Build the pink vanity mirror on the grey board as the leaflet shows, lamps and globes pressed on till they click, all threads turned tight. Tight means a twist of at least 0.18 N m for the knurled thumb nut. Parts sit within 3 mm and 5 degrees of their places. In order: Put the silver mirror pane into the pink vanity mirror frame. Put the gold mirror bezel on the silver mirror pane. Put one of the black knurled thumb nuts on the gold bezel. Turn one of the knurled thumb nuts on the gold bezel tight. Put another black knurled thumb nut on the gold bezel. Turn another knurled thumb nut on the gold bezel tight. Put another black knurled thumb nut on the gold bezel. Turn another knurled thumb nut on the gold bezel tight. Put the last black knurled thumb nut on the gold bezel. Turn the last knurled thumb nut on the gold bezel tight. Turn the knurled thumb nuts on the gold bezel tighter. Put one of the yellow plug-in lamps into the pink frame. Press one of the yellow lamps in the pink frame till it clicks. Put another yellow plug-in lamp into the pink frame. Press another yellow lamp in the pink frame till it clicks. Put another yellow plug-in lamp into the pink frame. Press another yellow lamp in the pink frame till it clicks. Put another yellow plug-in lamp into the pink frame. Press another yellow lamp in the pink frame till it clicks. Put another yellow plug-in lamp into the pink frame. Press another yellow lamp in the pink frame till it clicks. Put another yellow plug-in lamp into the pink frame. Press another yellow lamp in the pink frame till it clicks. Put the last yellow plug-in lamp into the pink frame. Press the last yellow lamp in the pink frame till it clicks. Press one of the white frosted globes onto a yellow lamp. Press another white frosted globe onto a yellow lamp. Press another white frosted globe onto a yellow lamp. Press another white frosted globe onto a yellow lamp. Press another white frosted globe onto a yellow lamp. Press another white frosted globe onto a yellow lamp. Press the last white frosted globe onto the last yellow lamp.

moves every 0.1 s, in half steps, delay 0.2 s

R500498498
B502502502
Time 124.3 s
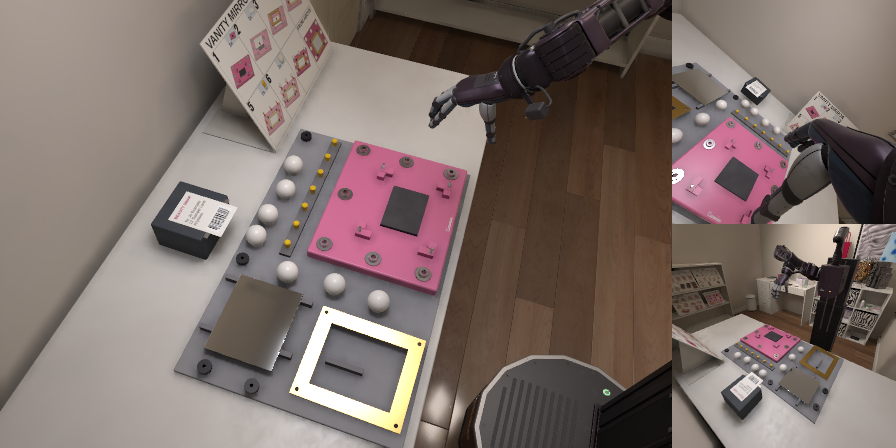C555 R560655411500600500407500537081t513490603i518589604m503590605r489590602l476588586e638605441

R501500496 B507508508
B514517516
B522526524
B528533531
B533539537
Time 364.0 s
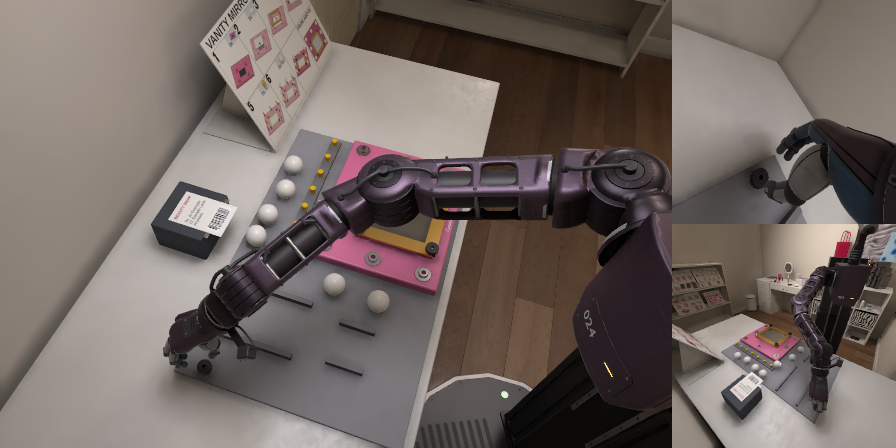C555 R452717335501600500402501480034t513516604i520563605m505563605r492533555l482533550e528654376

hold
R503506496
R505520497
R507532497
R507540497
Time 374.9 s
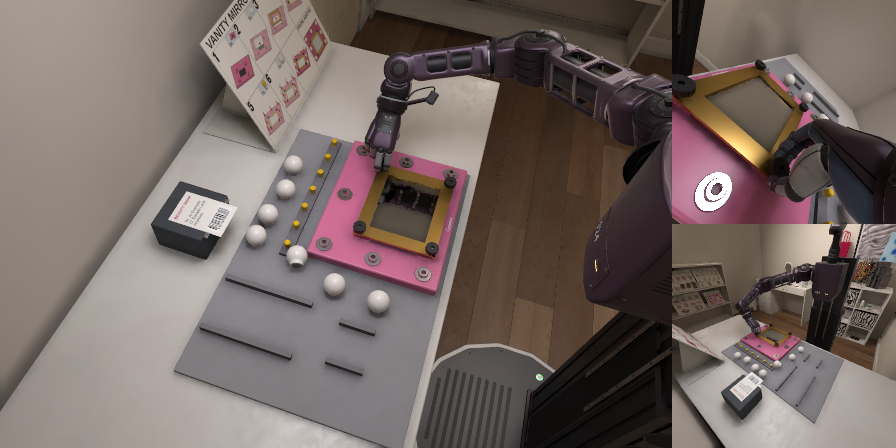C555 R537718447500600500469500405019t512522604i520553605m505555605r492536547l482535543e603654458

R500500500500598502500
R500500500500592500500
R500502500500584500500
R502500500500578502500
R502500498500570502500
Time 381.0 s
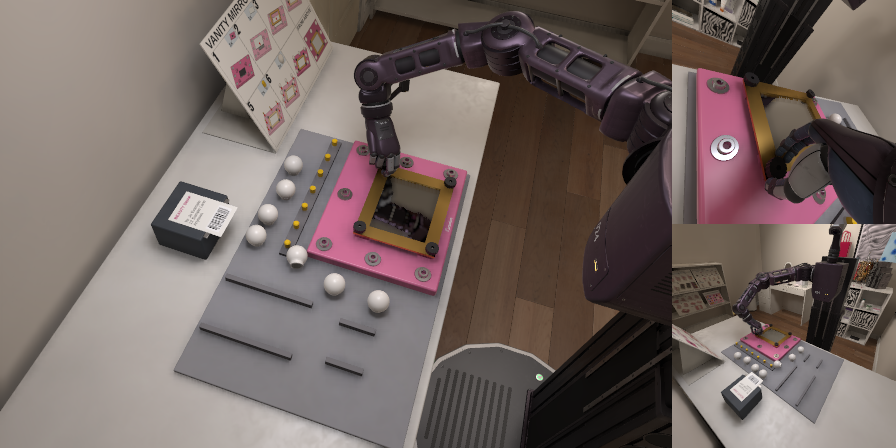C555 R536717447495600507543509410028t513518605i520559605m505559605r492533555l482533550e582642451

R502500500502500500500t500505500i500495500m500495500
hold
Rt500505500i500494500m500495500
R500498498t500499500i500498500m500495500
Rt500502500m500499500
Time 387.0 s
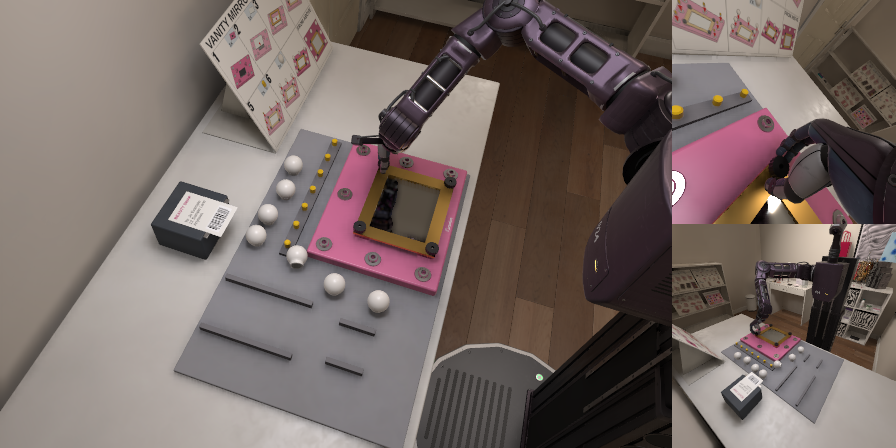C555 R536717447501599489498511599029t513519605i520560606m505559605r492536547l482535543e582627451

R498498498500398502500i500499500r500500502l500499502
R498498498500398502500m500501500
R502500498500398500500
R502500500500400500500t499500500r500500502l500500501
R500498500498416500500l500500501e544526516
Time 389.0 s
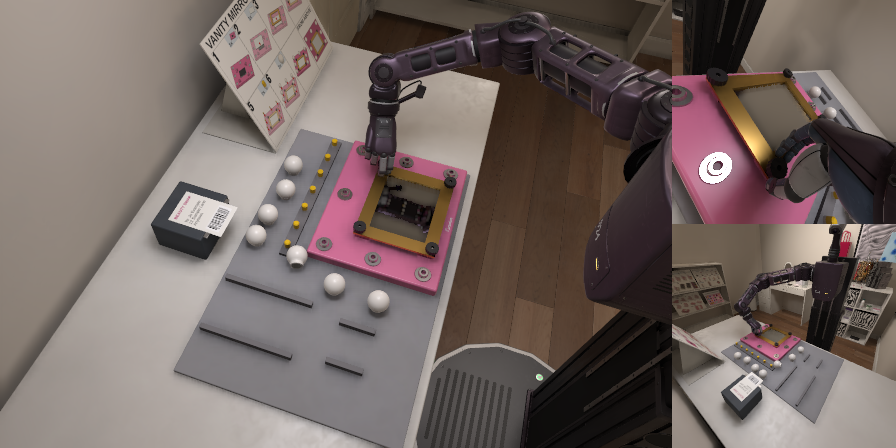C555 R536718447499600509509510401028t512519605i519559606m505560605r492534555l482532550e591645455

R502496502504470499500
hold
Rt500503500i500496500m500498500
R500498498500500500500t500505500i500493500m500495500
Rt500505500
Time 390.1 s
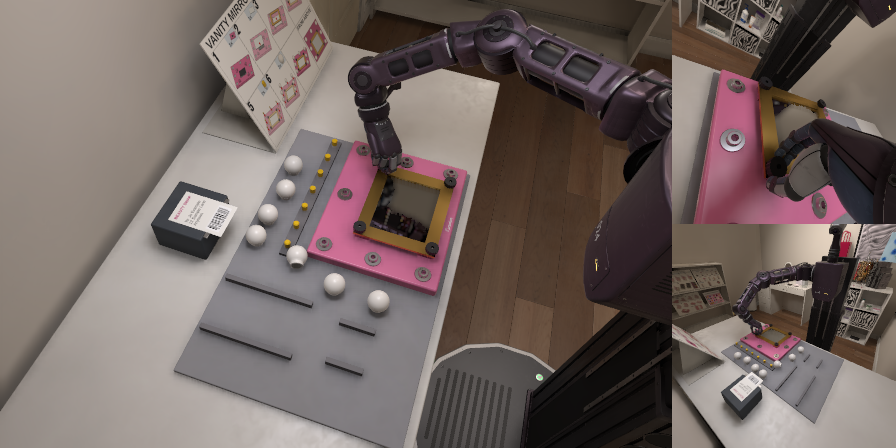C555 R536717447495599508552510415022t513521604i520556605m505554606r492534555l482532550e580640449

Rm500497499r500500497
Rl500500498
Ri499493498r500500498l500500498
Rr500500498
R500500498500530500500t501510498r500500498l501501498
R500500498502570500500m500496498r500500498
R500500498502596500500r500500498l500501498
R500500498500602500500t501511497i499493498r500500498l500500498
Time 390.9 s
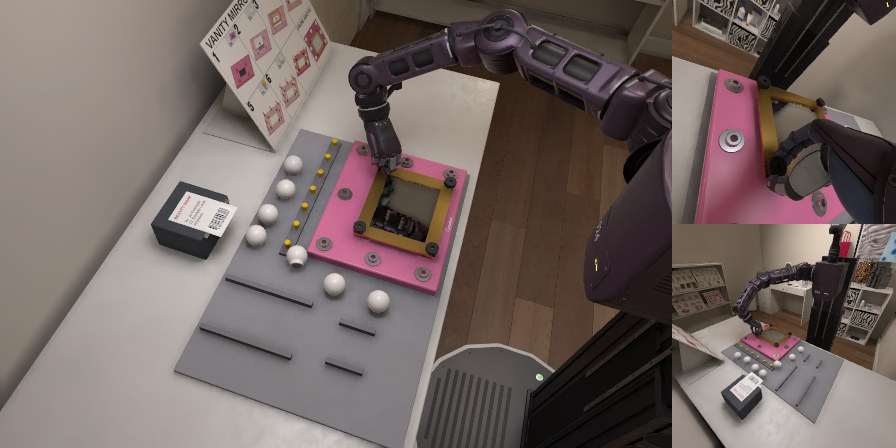C555 R536717447495599509545510411020t513522605i520555606m505554605r492534551l482533546e581640450

R500500500500602502500t502513497r500501498l500500498
R500498500500604502500t503514496i499493498m500496499l500501499
R500498500500604500500
R500500500500602500500r499501499e555478520
R500498498500586502500t504513497i498492498
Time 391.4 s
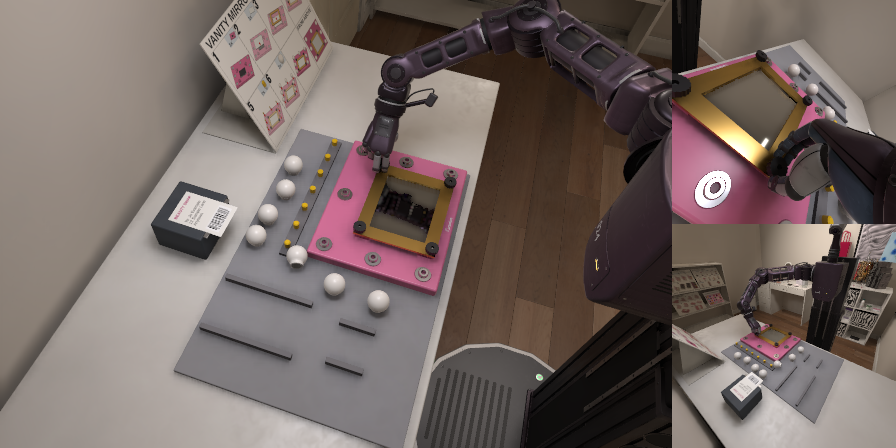C555 R536717447504599511467511406019t511522605i521554606m505554605r492534548l482534543e597637460

R501498496500560502500
R501500496500546500500
R501500496500542500500
R500500498500540500500e476460489
R503500496500540498500
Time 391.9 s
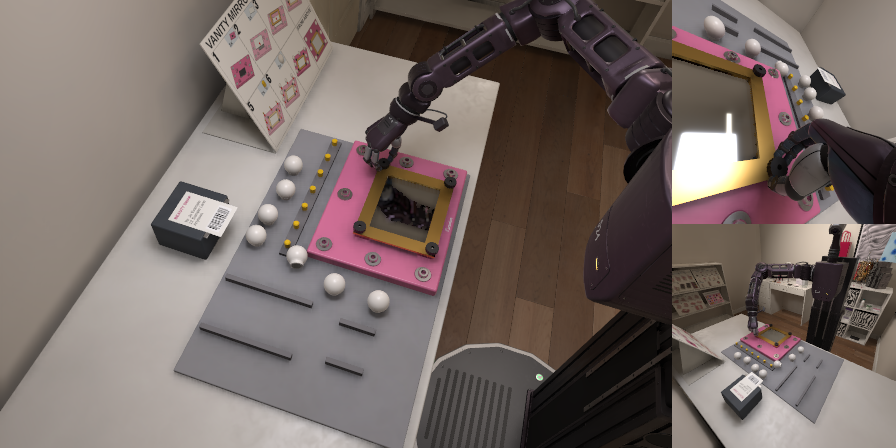C555 R536717447509599505410511457019t511522605i520554606m505554605r491535547l482535543e604630462

R503500496500542498500e513508505
R501500496500544500500e534540514
R502500498500544500500t507513497i499493498m500495498r500501500
R502500498500548498500
R500500498502566498500
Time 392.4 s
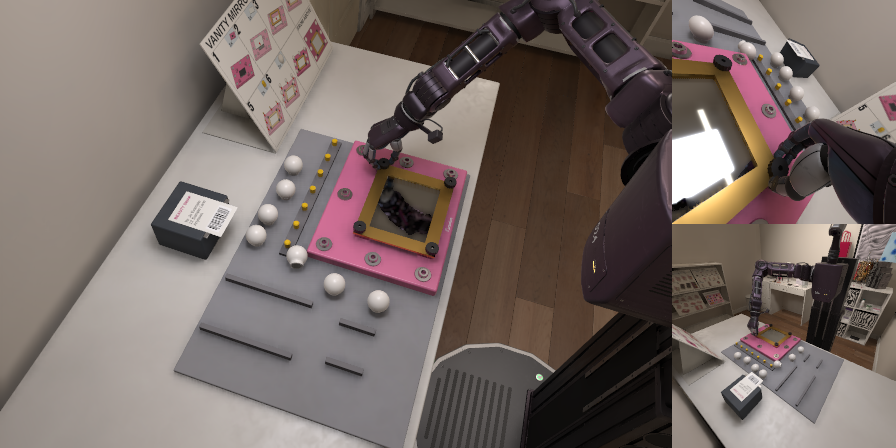C555 R536717447510599500401510493019t510522605i520554606m505554605r491535547l482535543e604629462

R500500498502590500500e500542498
R502500498502602500500
R501500496500606500500
R501500496500606498500e445512480
R501500496500604498500e432498473
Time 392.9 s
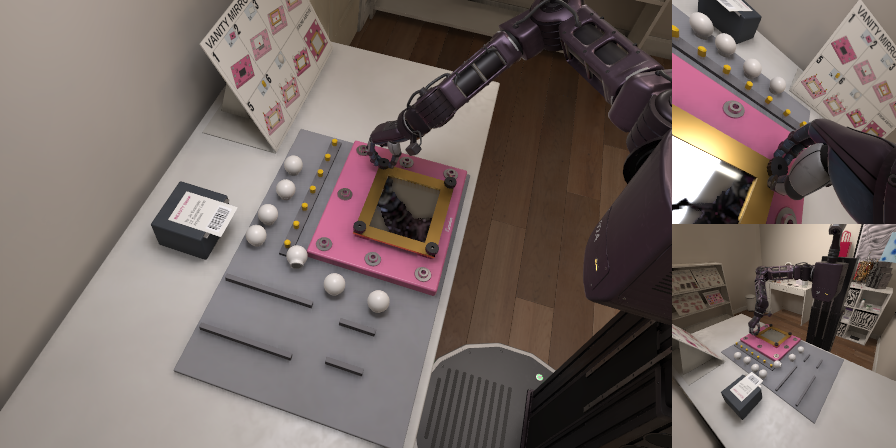C555 R536717448508599494418511556019t512523605i521554606m505554605r491536547l482535543e605637462

R501500494502604498500e419482465
R501500494503604496500e416470458
R501500496501604496500
R501500496500606498500e422462449
R501500496500604498500
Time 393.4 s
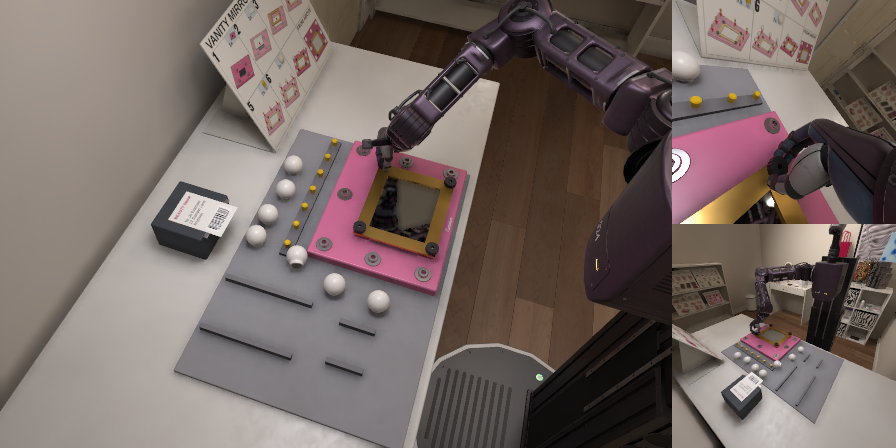C555 R537718447500599489497511599019t513523605i521555606m505555605r491536547l482535543e588635455

R498498498502600498500i498490497
R499498496500568498500
R498498498500528498500e475484479
hold
hold
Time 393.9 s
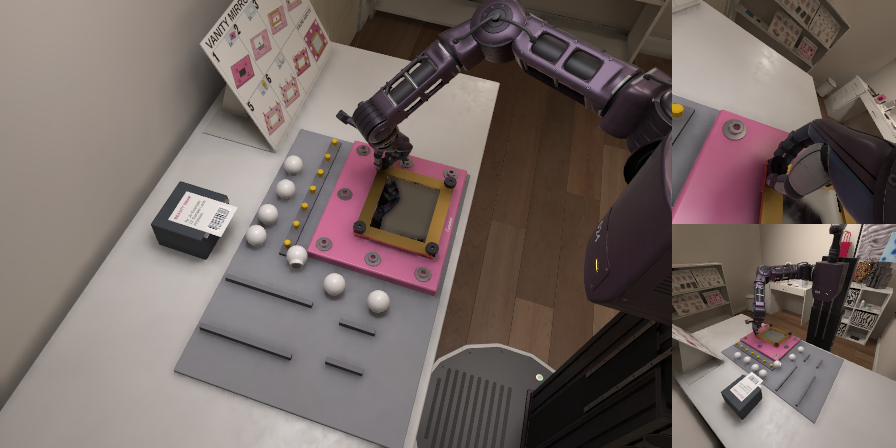C555 R537718447492599493572511568019t514523605i521555606m505554605r491536547l482535543e575632446

R498498498t503510497i498493498m500495498
Rt501504499i499497499m500498499
Rt500499500i500501500m500501500
R498498498498494500500t500497500i500503500m500503500
R498498498498458500500t501496500i500504500m500505500
R498500498500420500500
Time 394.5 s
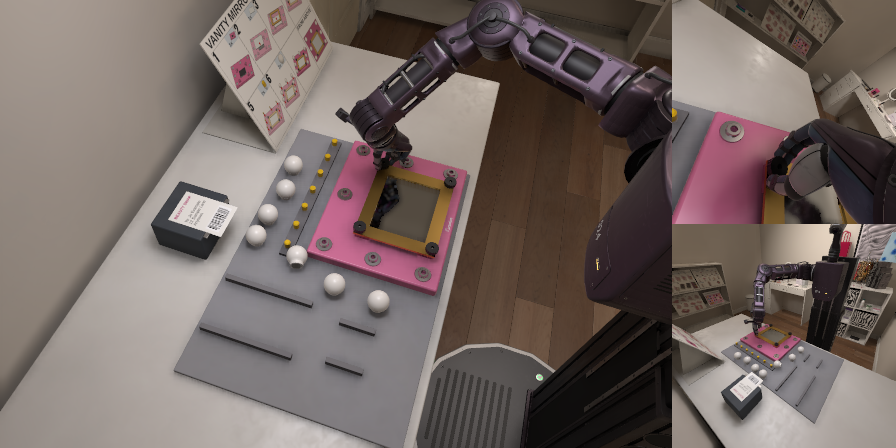C555 R537717447492599493574510566021t513522605i520556606m505555605r491536547l482535543e574630444

R500500498500400500500
R502498498500398500500t500499500i500502500m501500500r500500501l500500501e539490532
R500498498500396500500t499500500i500501500m500499500e557504543
R500498498500398500500r500498505l500498504
R500498498500398500500i500499500m499500501r500499503l500499503
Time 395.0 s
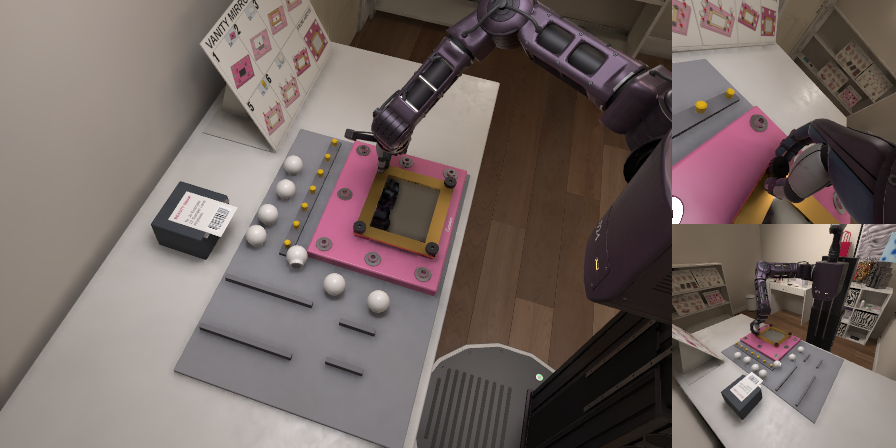C555 R536718447498599489516511598029t514518605i520560606m506560605r491536547l482535543e579627449

R499498496500398502500r500497504l501498503
R498498498500398502500m500501500r500498503l501499502
R500498498500398502500r500499503l501499502
R502500498500398500500
R500500500500402500500l500500501
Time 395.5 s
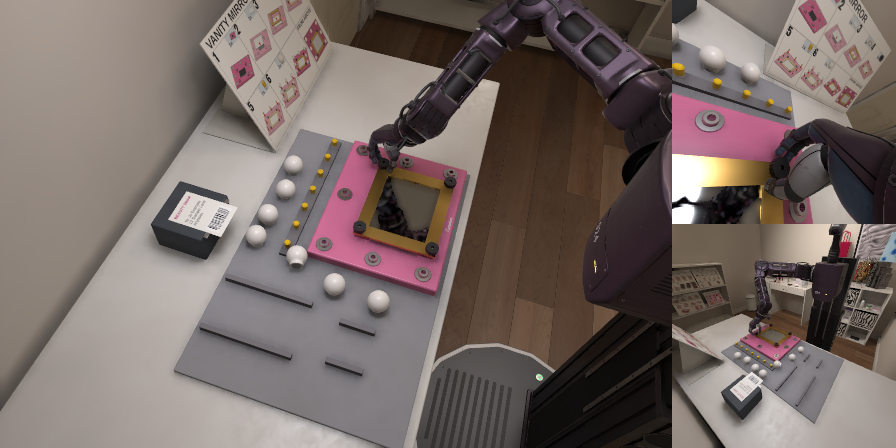C555 R536717447508599492430511571029t513518605i520560606m505560606r492533553l482533548e594626458

R498498500500416500500r500501501l500500501e555536522
R500498500500430502500
R504500503500438502500e528530511
R498498500500442502500e519534506
R500500498500442500500
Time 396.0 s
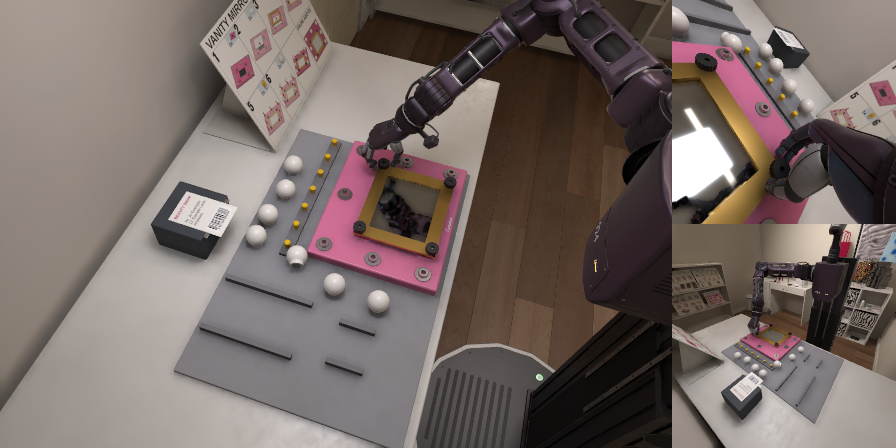C555 R537718447511599500401511498029t513519605i520560606m505560605r492534555l482532549e604628462

R500498498500440500500e514540501
R501498496500436500500
R503500496500422500500
R501500496500406500500
R501500496500398500500
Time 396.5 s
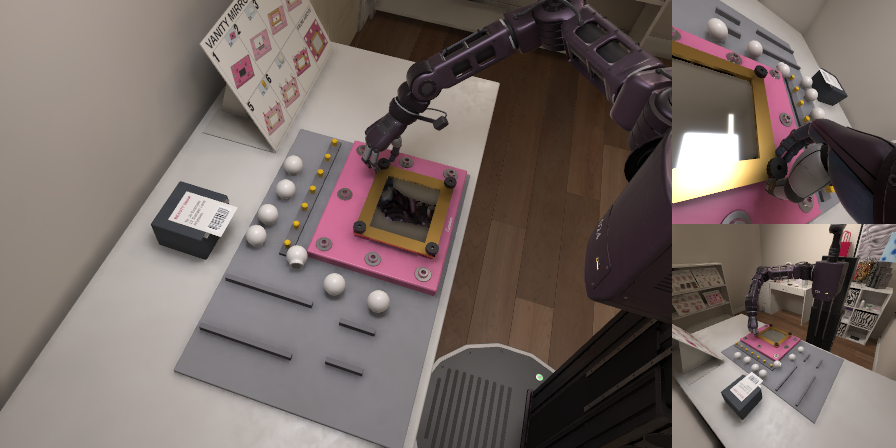C555 R536717448509599506416511447029t513518605i520560606m505560605r492534555l482532550e607638463

R501498496500394502500
R501498496500394502500e434514470
R503500496502396500500e425502466
R502498498502400498500e424486459
R502498498502406498500e423470455
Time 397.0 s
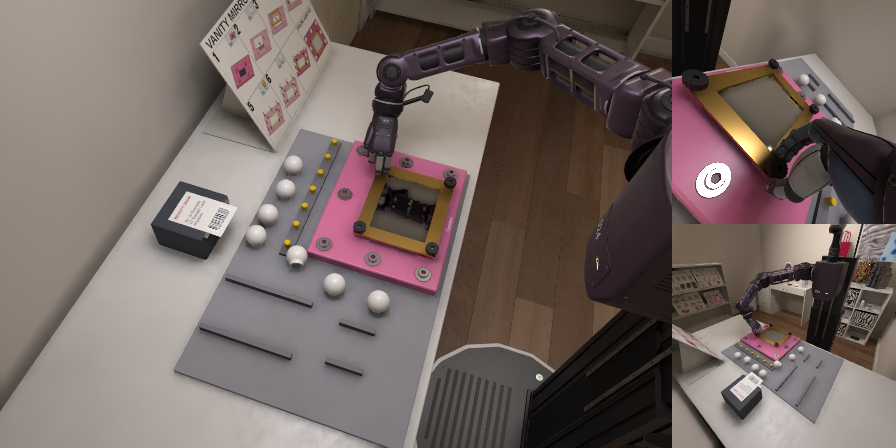C555 R536718447500600509490509401029t513519605i520560606m505560605r492534555l482532550e595645457

R500498500502436500500e445470465
Rt500501500
R502496502504494499500
R502498500t500504500i500495500m500497500
Rt500506500i500493500m500495500
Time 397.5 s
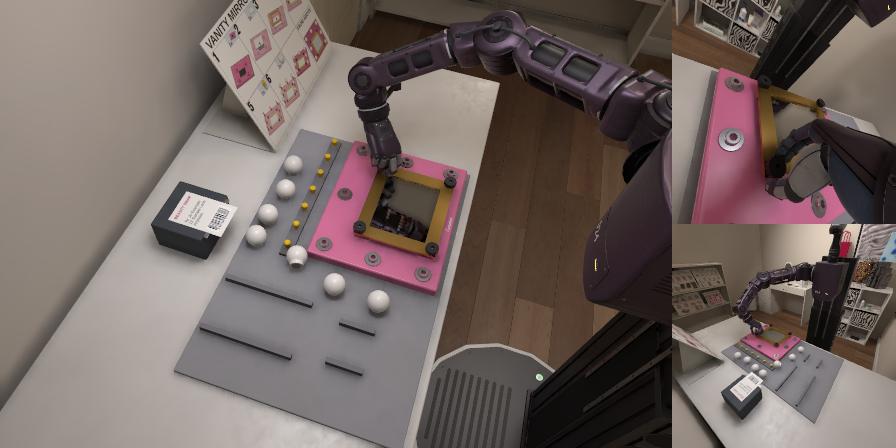C555 R536718447494600508552510415029t513519605i520560606m505560605r492534555l482532550e580640449

R501500496500500500500i500493500m500495500
Rt500501500i499498499m500495500
Rm500495500
Rt500500499m500495500
Rt500507498i500494499m500499499
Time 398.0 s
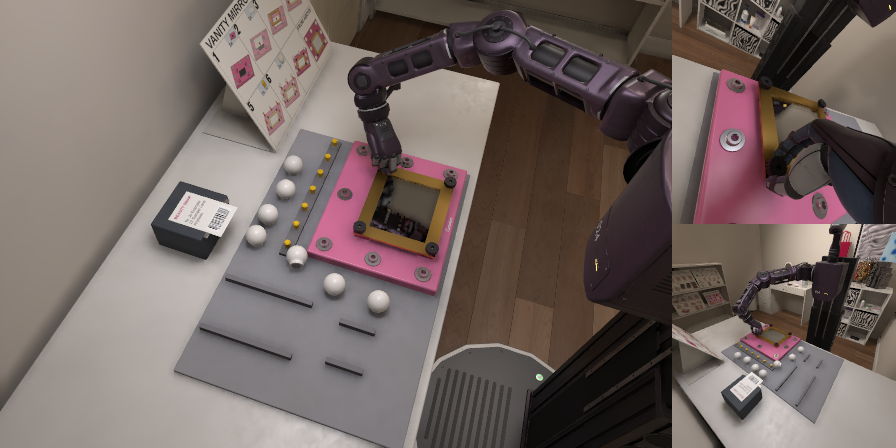C555 R536717447495599509552510415021t513521605i521556606m505555605r492534555l482532550e580640449

Rt501512497i500492499m500498498r500500498l500501499
Rm500497498l501500498
R502498498r500500497
R502496498l501500498
Rr500500498l500500498
R500498498500502500500i498492498r500500498l500500498
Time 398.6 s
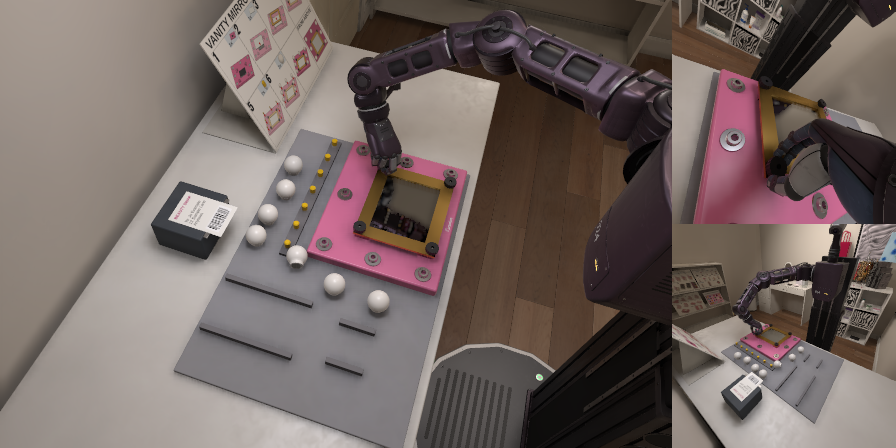C555 R536718447495599509552510415020t513522604i521555606m505554605r492534553l483533548e580640449

R500500498500534500500t501511498r500500498l500500498
R500500498502574500500m500496498r500500498
R502500498502596500500r500500498l500501498
R500498500500602502500t503513497m499495498r500501498
R500498500500604502500t504514496
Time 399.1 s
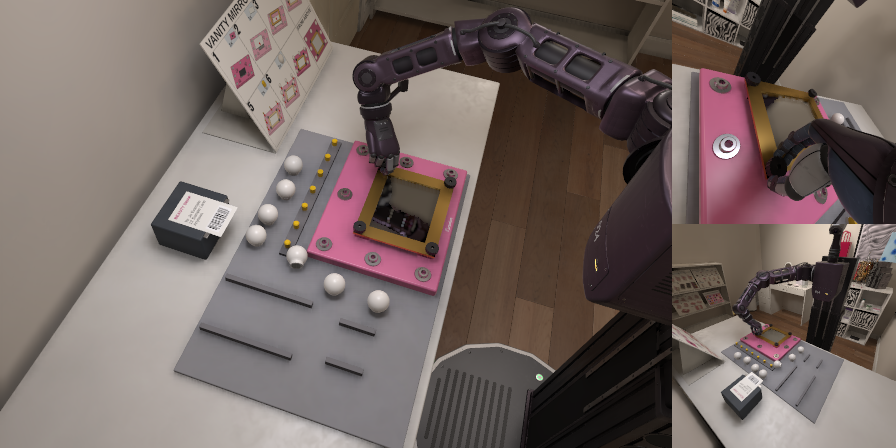C555 R536718447497599510529510405019t511522605i520554606m506554605r492534550l482533545e584640452

R500498500500604500500r500501499l500501499
R500500498500604500500i499492497r500501499
R502500498500602502500t505514496e551482522
R502498498500584502500
R503498496500560502500
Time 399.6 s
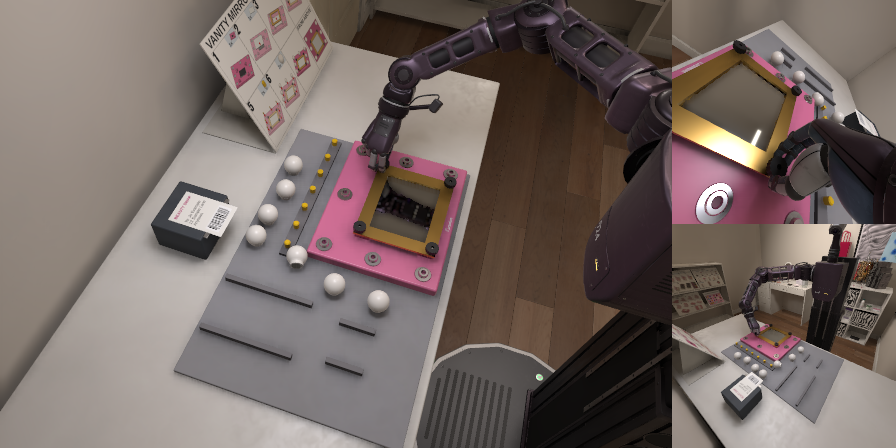C555 R536718447507599509441511420019t511523604i520554606m505554605r492535548l482534543e600636461

R501498496500546500500r499501499l500501500
R501498496500542500500
R503498496502540500500
R503498494500540498500e493482497
R501500494500542498500e519516508
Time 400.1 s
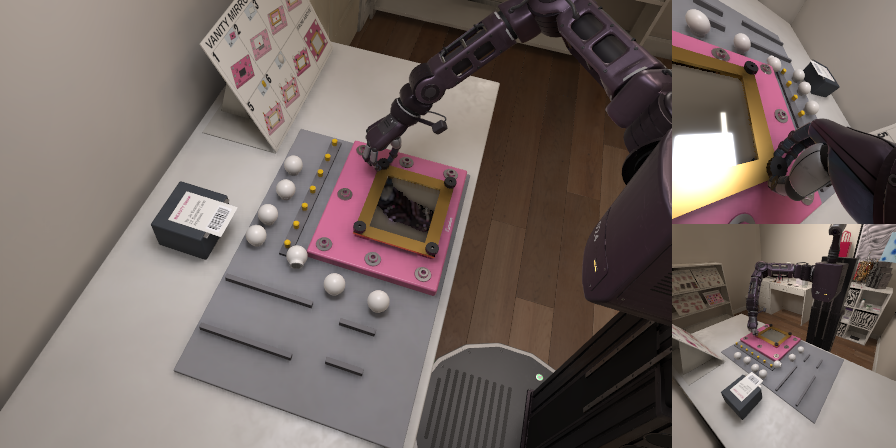C555 R536718448510599503407510465019t511523604i521554605m505554605r491536547l482535543e602628462

R501500494500544500500
R503498494502546502500t507514497i498492498
R501498494502550500500
R501498496502570498500
R501498496500592500500e500542498
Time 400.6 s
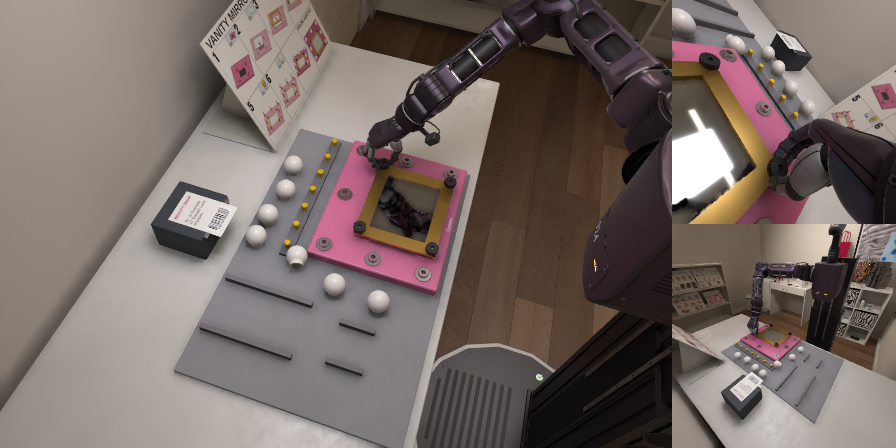C555 R536718448511599499401511503019t511523604i521554605m504554605r491536547l482535543e606631463

R501500496502602500500
R501500496502604500500e456522484
R499498494502604500500
R499500494502602500500e436498474
R499500494500604498500e421478465
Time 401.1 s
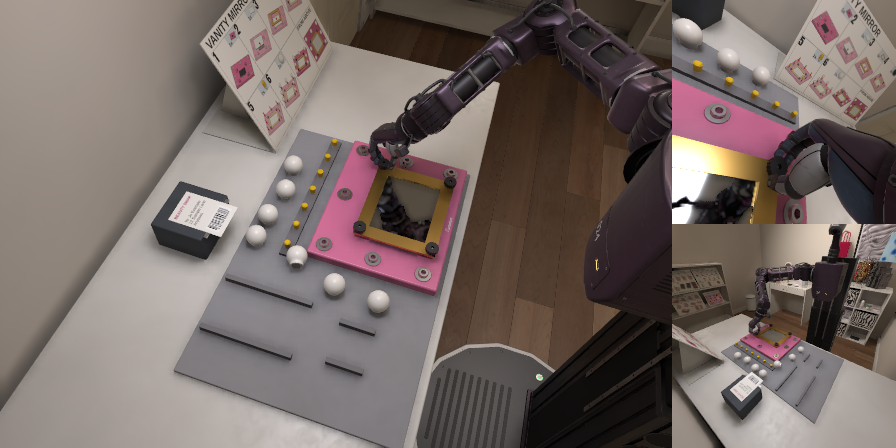C555 R537718448507599492434511574019t512523605i520555606m504554605r491536547l482535543e602639461

R499500494500604498500e416462458
R499500496502602498500t505513496i498489497e416456450
R499498496502604498500e424464449
R499498496502604498500e438478452
R498498498500594498500e456494463
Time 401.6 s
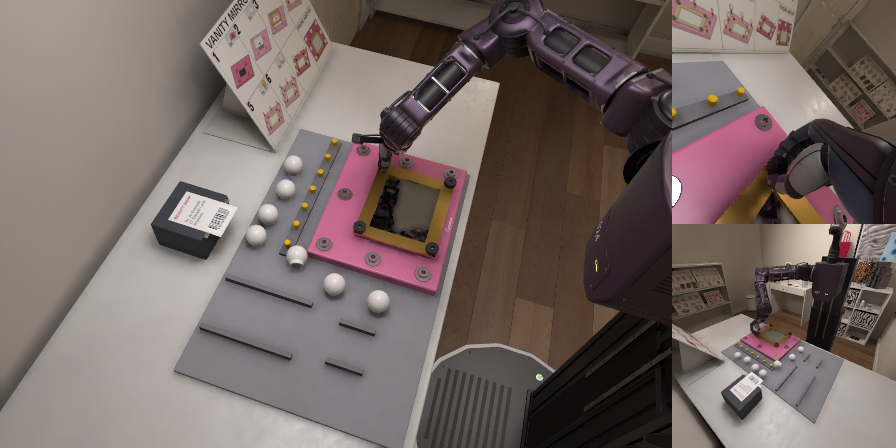C555 R537718447498599489520511597019t513524605i520556606m504554605r491536547l482535543e583633452

R496498497500558500500
hold
hold
Rt503512497i498490497
Rt502506499i499495499m500498499
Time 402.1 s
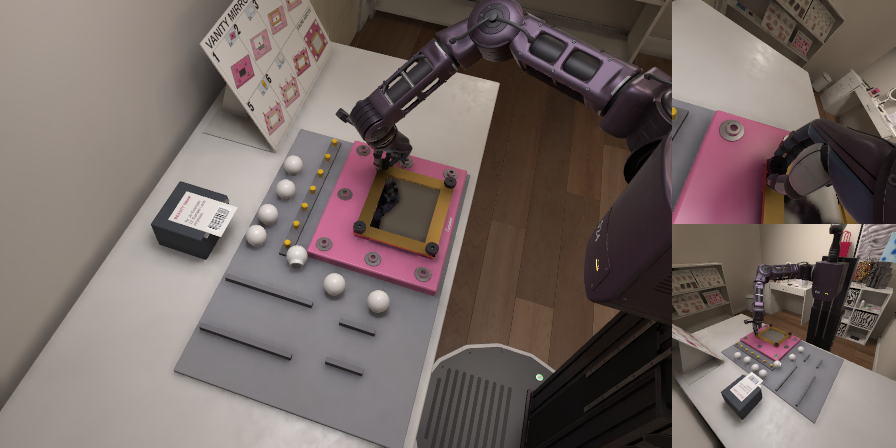C555 R537718447492599493574511566019t513523605i520556606m504554605r491536547l482535543e574631445

R498496498t500499500i500501500m500501500
R498498498t500498500i500502500m500502500
R498500500500492500500t500496500i500504500m500504500
R498500500500458500500t500495500i500505500m500505500r500499502l500499502
R500498500500420500500t500496500i500504499m501505500r500499503e512474510
R502498498500400500500t500498500i500501499m501503500r501497504l501498504
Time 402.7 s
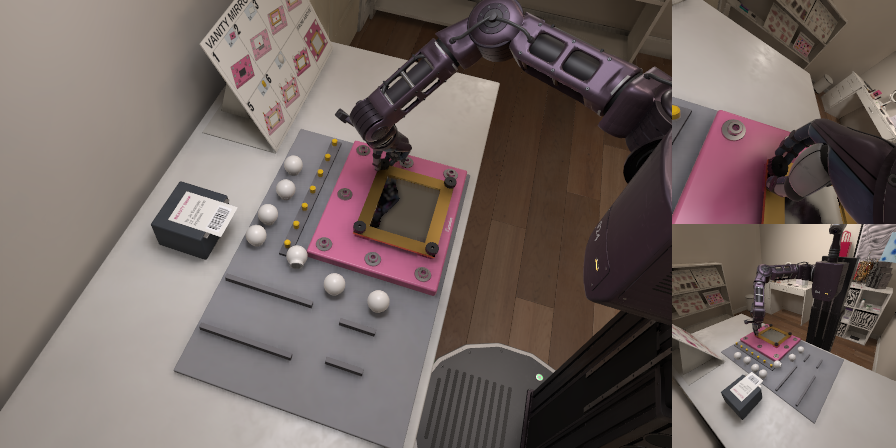C555 R536718447492599492570511570026t513520605i520559606m504558605r491536547l482535543e574631445

R502498498500394500500m501501500r500499505l500499503e542488534
R500498498500396500500i500499500l500500503e566516551
R500500498500396500500m500499500l500500502e577532555
R500500498500398502500r500500502
R500500498500396502500
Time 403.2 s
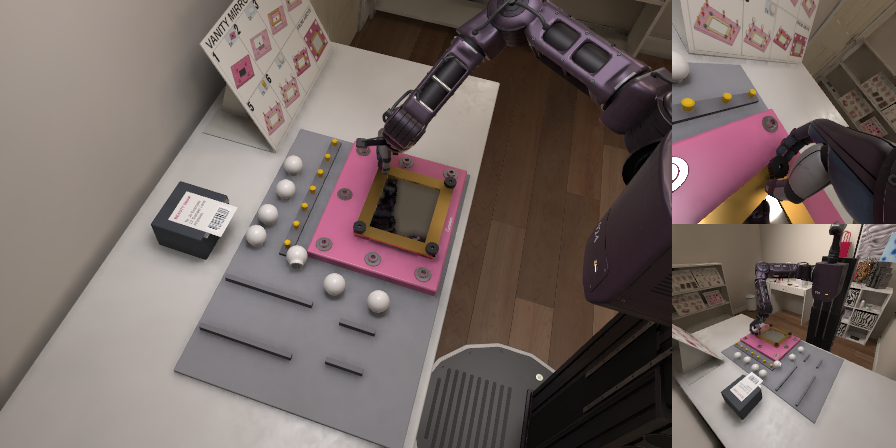C555 R536718447502599489487511599031t512517605i520561605m505561605r491534553l481534548e583628452

R500500498500396502500r500500502l501500501
R500498498500396502500
R500498500500396502500
R500500500500398500500l500499501
R500500500500416500500e540524516
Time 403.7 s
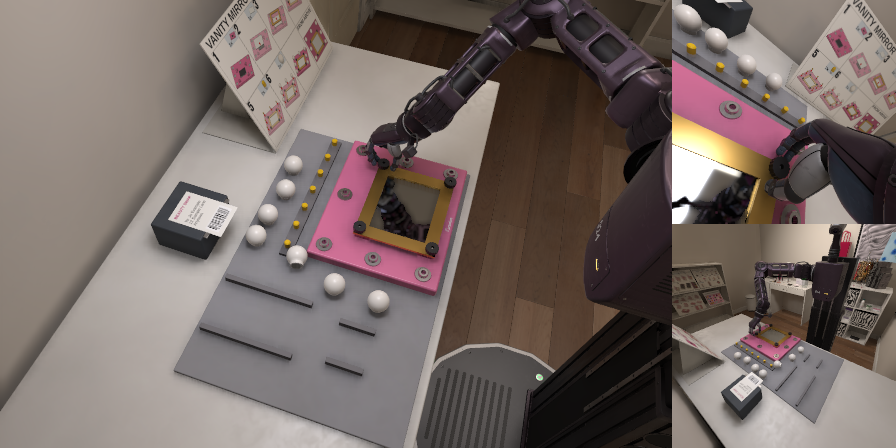C555 R537718447510599495412511547031t512517605i520561605m505560605r491534555l482533549e599629461

R498498498500434502500e544542514
R504498503500442500500e521518508
R500498500500444502500e502506500
R498500498499444504500e512532502
R500500498497442504500
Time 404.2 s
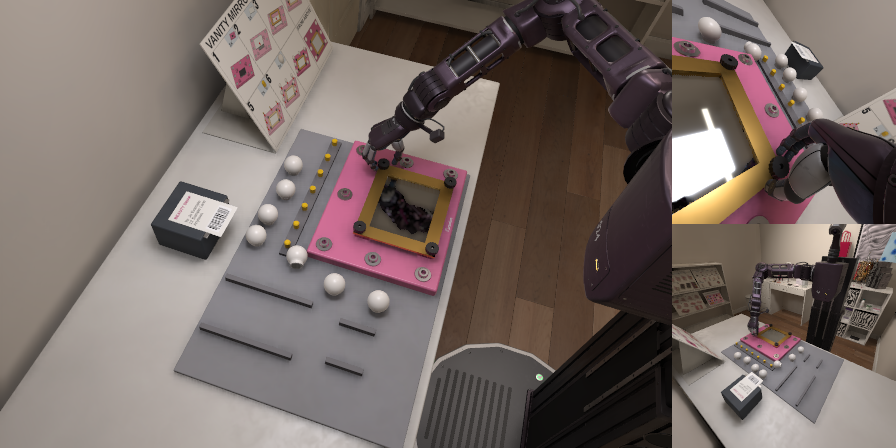C555 R537718447511599502403511480031t512517605i520561605m505560605r491534556l482532550e606631463

R504498499497440504500e514550501
R502498498497426506500
R502500498495410507500
R500498498491398506500
R500500498491396504500
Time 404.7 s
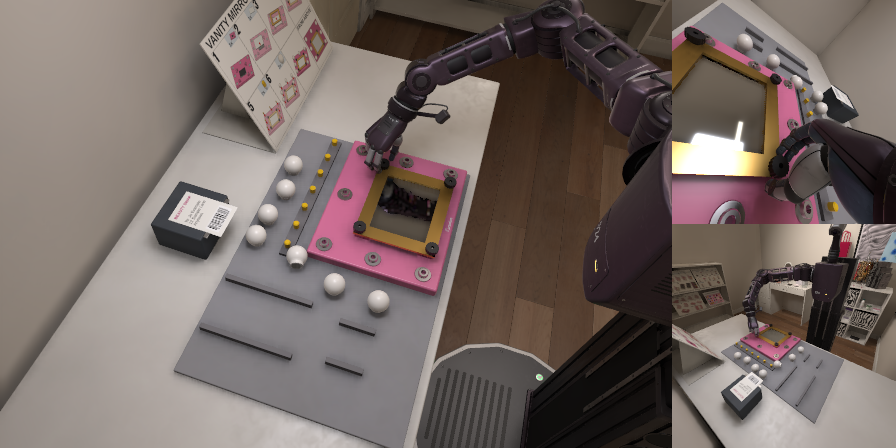C555 R537718448505600505430507429031t512517605i520561605m505560605r491534556l482532550e608641463

R501500496493424503500
R501498496498466502500
R502498498500492500500
hold
hold
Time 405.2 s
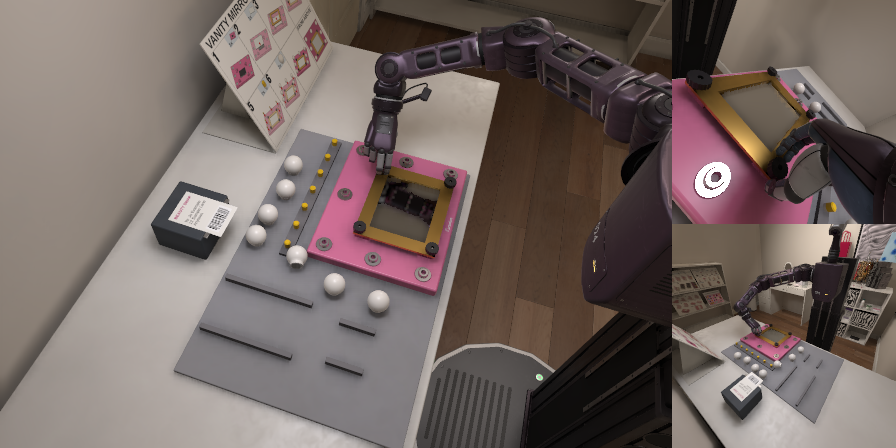C555 R536718447500600499484499401031t512517605i520561605m505560605r491534556l482532550e596649457

Rt500502500i500498500m500499500
R498498498t500506499i500497500m500498500r500500499
Rt500502500i500499500m500499500r501500500
Rt500505500i500495500m500495500
R500500498i500495500
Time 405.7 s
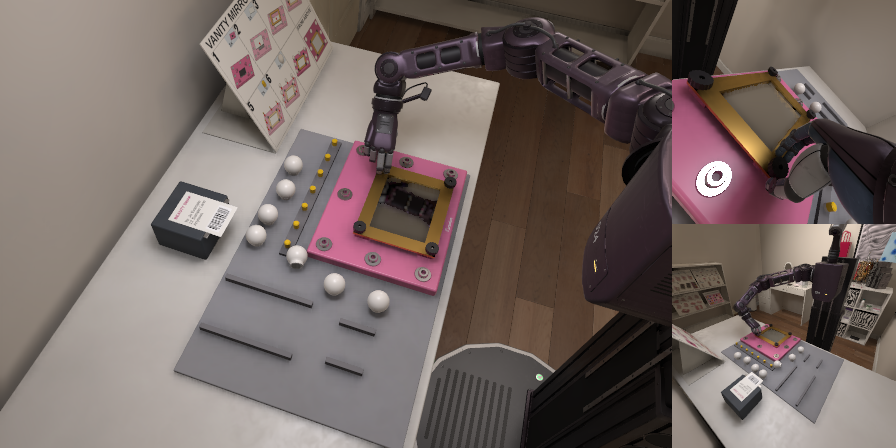C555 R536718447500600499484499401026t513521604i520559605m505559605r491534555l482532550e596649457

Rt500504500i500495500m500495500
Rt500499500i500499500r499500500
Rt501512497i499494498m500495498r499500499l500500499
Rt503526490i498487495m499490495r500500497l501500498
Rt504536482i497482493m499484492
Rt504535483l501500498
R500498498502532500500i497482493r500500498l501500498e526488513
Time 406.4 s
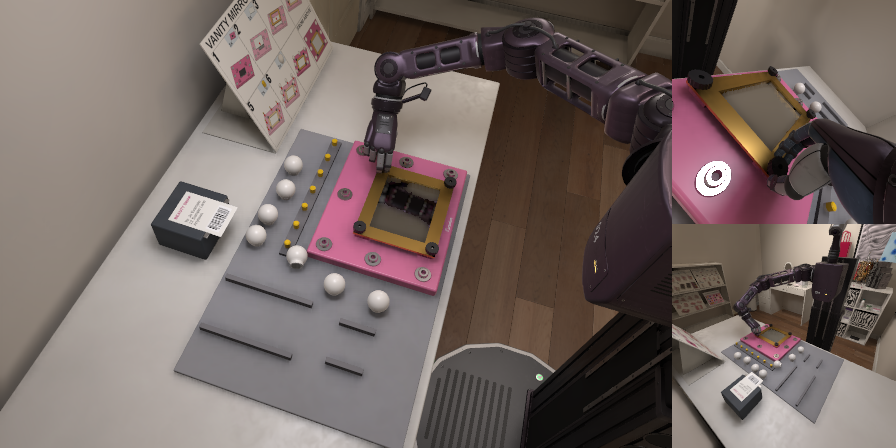C555 R536718448500600500484500401019t513523604i520555605m505554605r492534555l482532549e596649457

R501498496502576500500m500484493r500500498
R501498496500602500500r499500498l500500498
R502498498500606500500e568468527
R500498498500592502500r500500498l500500498
R501498496500566502500e521464510
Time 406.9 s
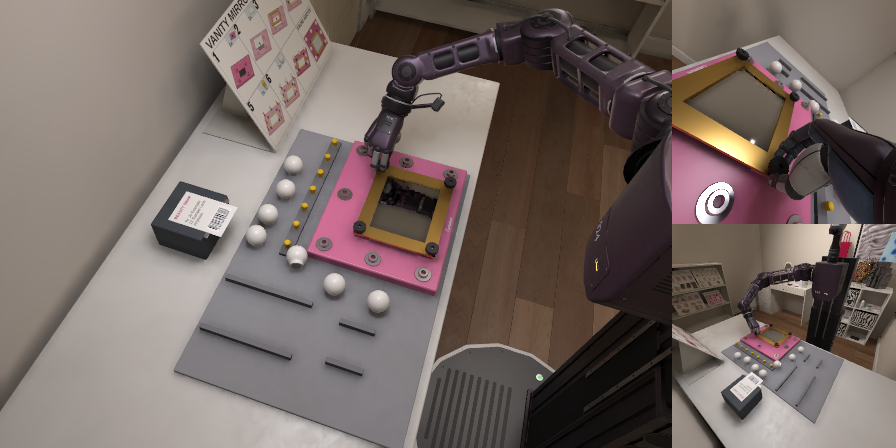C555 R536718448501600500443501418017t512525604i520554605m505554605r492534551l483533546e606646461

R501498496500550500500
R501500496500544500500r500501498l500501499
R501498496500544500500t505530486i498484494m499486493e506488501
R501500494500548500500t505527488i498486495m499487494l500501499
R501500496500558500500t506529487i498485495m500486494r499501499l500501499
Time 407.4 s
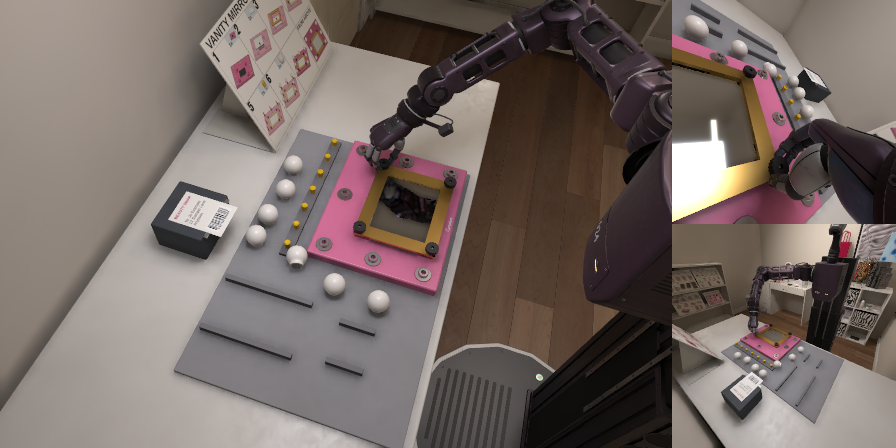C555 R537718447500600500406500466017t511525604i520554605m505554605r492534549l482533544e611636464

R499498496500564500500t507534483i497482493m500484492
R499498496500568500500
R499498496502562500500m500483492r500501499l500501499
R498498498502552500500
R498498498500544500500
